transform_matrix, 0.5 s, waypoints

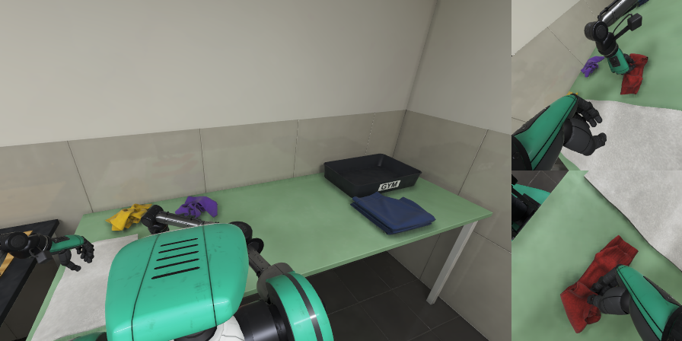R 569 20 41, 0 -75 -66, -1 66 -75, 0, tips 21 43 125, 24 59 128, 5 49 126, -12 47 122, -27 49 109. L 537 326 149, 6 -6 -100, -71 70 -9, 19, tips 15 -30 124, 21 -64 125, 4 -64 126, -13 -64 121, -28 -66 109. Base. Camera -184 -11 774, 84 -31 -45, -34 -94 1
right matrix: -1.000 -0.006 0.000 0.569 -0.004 0.663 -0.748 0.020 0.005 -0.748 -0.663 0.041; gripper: 0.000; thumb: 0.021 0.043 0.125; index: 0.024 0.059 0.128; middle: 0.005 0.049 0.126; ring: -0.012 0.047 0.122; little: -0.027 0.049 0.109
left matrix: -0.704 -0.708 0.064 0.537 -0.711 0.701 -0.056 0.326 -0.005 -0.085 -0.996 0.149; gripper: 0.019; thumb: 0.015 -0.030 0.124; index: 0.021 -0.064 0.125; middle: 0.004 -0.064 0.126; ring: -0.013 -0.064 0.121; little: -0.028 -0.066 0.109
base: 0.000 0.000 0.000

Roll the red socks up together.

right matrix: -1.000 -0.009 0.006 0.567 -0.011 0.663 -0.748 0.027 0.003 -0.748 -0.663 0.041; thumb: 0.020 0.080 0.104; index: 0.019 0.031 0.116; middle: 0.005 0.039 0.120; ring: -0.013 0.047 0.122; little: -0.028 0.049 0.109
left matrix: -0.704 -0.708 0.065 0.536 -0.711 0.701 -0.057 0.326 -0.005 -0.086 -0.996 0.148; gripper: 0.020; thumb: 0.015 -0.029 0.124; index: 0.021 -0.063 0.125; middle: 0.004 -0.065 0.126; little: -0.028 -0.067 0.109
